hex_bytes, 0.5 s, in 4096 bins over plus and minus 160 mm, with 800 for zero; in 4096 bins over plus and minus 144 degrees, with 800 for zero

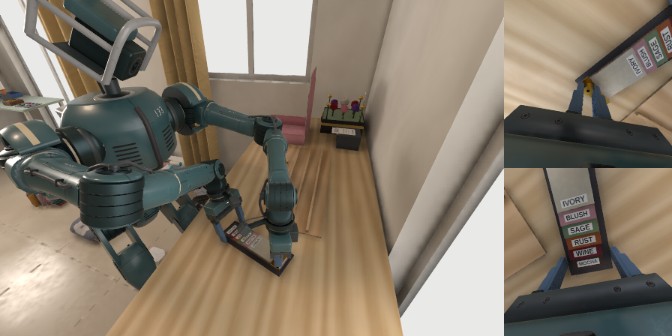R -76 546 494, 24 96 -17, -61 1 -79, 79. L 54 520 370, 1 100 -1, 1 1 100, 16. Base. Camera 563, -1 54 84, 100 3 0

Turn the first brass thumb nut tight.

80080080080080080054F8008018008027FCB3BE86800800800
